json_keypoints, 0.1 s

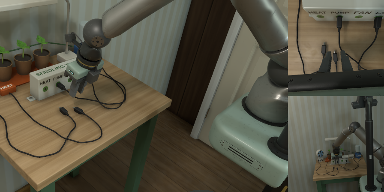R 503 409 852, 26 3 -97, 12 -99 0, 22. Camera -85 917 1390, 46 -69 -56, -74 -64 18
{"arm": {"points": [472.1, 405.0, 967.8, 500.7, 429.8, 852.1, 505.8, 388.2, 852.0]}}

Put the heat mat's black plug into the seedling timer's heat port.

{"arm": {"points": [453.9, 406.1, 966.2, 481.0, 431.2, 850.1, 487.2, 389.8, 850.1]}}
